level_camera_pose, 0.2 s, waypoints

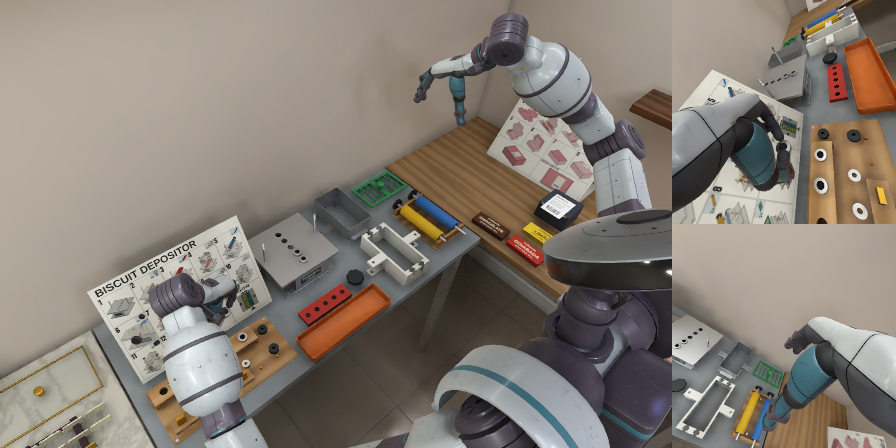R 304 656 1053, 0 100 0, -66 0 76, 119, tips 21 -14 152, 30 130 154, 6 130 155. L -259 1066 664, -1 100 0, -35 0 -94, 9, tips 24 -38 133, 26 -80 135, 9 -55 87. Base. Camera 2052, 3 73 68, 100 -4 0
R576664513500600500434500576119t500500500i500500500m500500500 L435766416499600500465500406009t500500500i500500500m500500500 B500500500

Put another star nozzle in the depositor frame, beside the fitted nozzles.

L442764428499600501464501407000t501492496i502508496
